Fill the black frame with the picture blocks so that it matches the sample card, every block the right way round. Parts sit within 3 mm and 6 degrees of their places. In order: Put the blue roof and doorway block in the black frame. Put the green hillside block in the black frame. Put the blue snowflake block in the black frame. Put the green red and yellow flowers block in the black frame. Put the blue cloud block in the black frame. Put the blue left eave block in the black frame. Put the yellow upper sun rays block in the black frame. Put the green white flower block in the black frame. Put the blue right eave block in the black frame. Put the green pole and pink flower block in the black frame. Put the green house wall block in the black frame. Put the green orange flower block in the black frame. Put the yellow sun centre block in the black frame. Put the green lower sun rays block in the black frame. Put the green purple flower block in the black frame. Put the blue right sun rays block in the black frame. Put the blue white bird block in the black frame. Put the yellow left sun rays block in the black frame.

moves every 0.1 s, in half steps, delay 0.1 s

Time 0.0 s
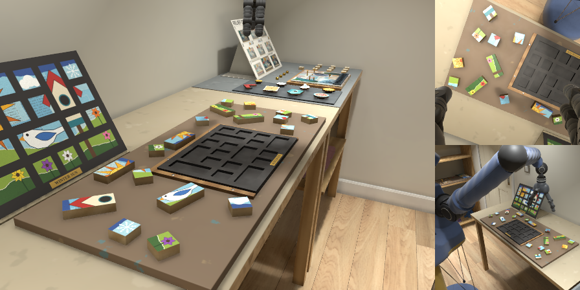C522 R527522517501600500493500400152t500408677i515590678m485590678e635417523

R502496498
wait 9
B499504501
B498513504
B496525509
B494538513
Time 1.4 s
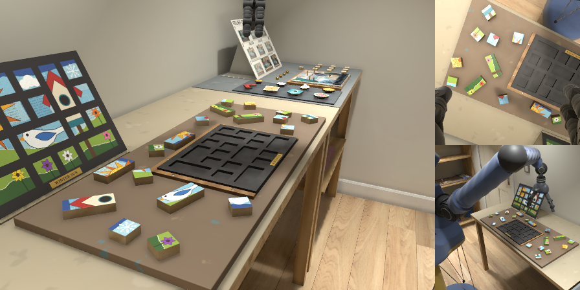C522 R526522515501600499493499400152t500408677i515590678m485590678e634417521

B492549517
B491557519
B490561521
B489564522
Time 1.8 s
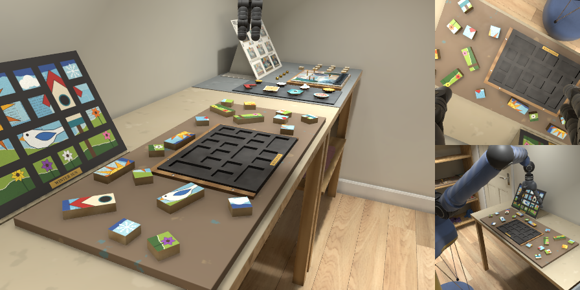C522 R521521489501600500498500400152t500408677i515590678m485590678e628417501

B489563522
B490560521
B492553519
B493545516
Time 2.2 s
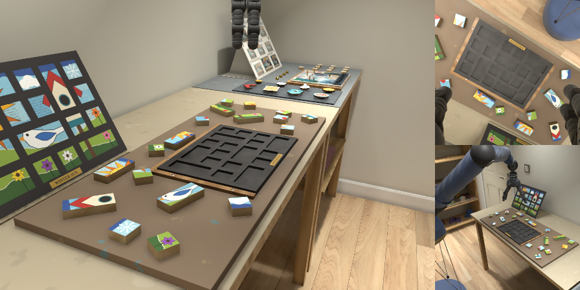C522 R515521451501600500505500400152t500408677i515590678m485590678e620417468

B495535512
B497522507
hold
hold
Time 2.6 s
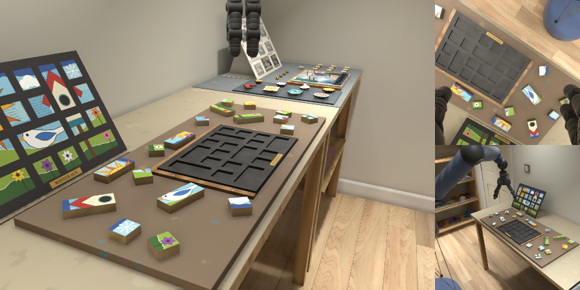C522 R512521435501600500508500400152t500408677i515590678m485590678e618417458

Rt500501500i500499500m500499500 B500500500
R497496490t500509500i500491500m500491500e491490493
R490496481502498500500t500512500i500488500m500488500e485478483
R480502477502496500500t500511499i500489499m500489499e474470476
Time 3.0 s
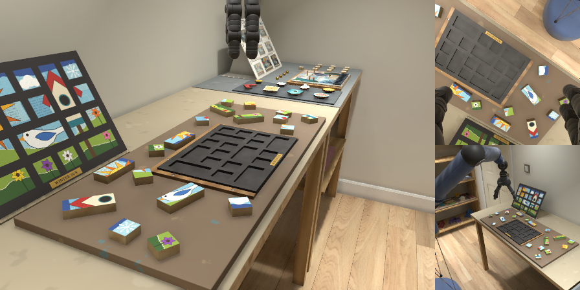C522 R512522436501600500508500400152t500411677i515587679m485587679e617416457

R470512480500496500500t500508499i500490499m500490499e465484483
R462518479498496502500t500507500i500489500m500489500e457500493
R460524477498494502500t500506500i500488500m500488500
R462524475500494502500t500506500i500488500m500488500
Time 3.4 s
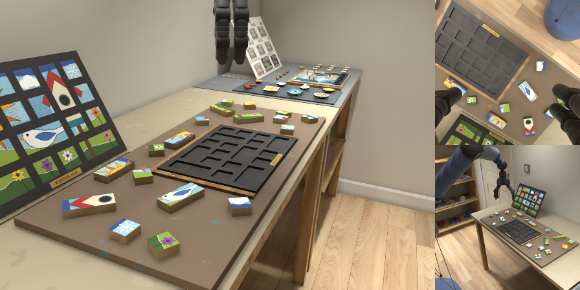C522 R504525431501600500511500401122t500425677i515570678m485570678e607412452

R462524473500496502500t500507500i500488500m500488500
R462526473500496502500t500508500i500488500m500488500
R462528473498494500500t500508500i500488500m500488500
R460530473498494502500t500509500i500488498m500488498e446524504
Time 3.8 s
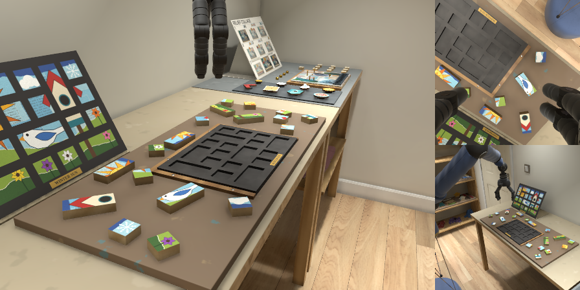C522 R497531427501600501514501401102t500432677i515557678m485557678e599412451

R460532475500494502500t500509500i500488493m500488493e449532510
R462532475500494502500t500510500i500488488m500488488
R462534473t500510500i500487485m500487485
R462534473500496502500t500510499i500489489m500489489
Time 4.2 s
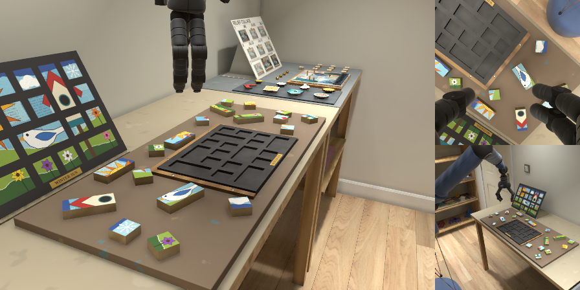C522 R487539421501600500519500402072t500445677i515539669m485539669e584416449

R462534473500494502500t500512491i500497494m500497494
R460534473498494502500t500512486i500498498m500498498
R462536475498494502500t500512484i500498499m500498499
R462538475t500510490
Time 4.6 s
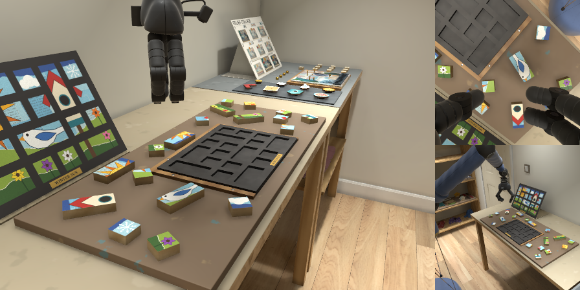C522 R478547415501600500523500403049t500461666i515532660m485532660e573418446

R462538475500496502500t500505500i500497499m500497499
R460538473500494502500t500495505i500499500m500499500
R460540473500494502500t500499498
R460540473498494502500t500502496
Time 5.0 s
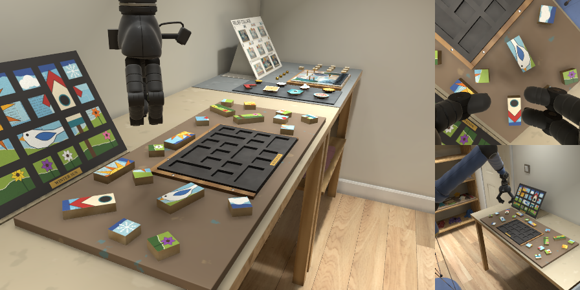C522 R468556411501600501527500404043t500464663i515530660m485530660e561421441

R462540475498494502500
R462542475t500503499
R462542473500496502500
R460542473500494502500
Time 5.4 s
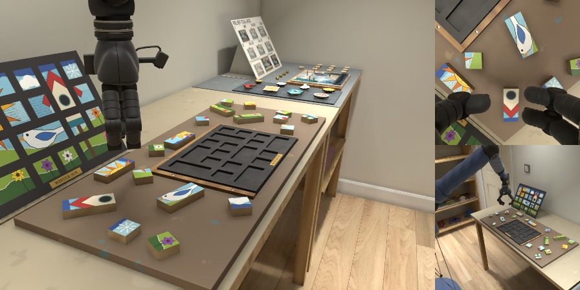C522 R460566405500600500530500405039t500468659i515530660m485530660e550425436

R460542473500494502500
R464542477500496502500
R468538478498496502500
R475526484498496502500
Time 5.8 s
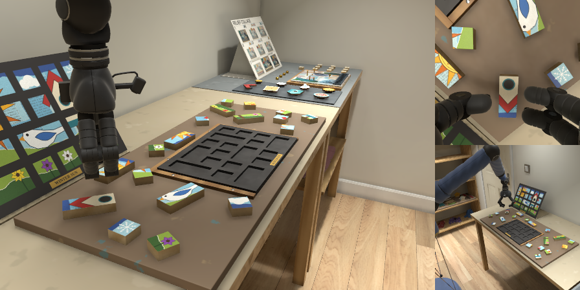C522 R451575401500600500534500406039t500469659i515530660m485530660e539430430

R485514489
R495504492
hold
hold
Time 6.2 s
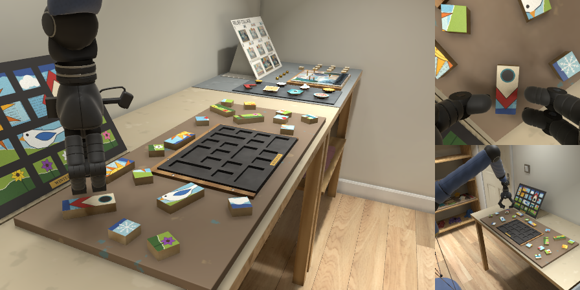C522 R448579399500600500535500406039t500469659i515530660m485530660e537431429

hold
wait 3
R504494498
hold
R502494498
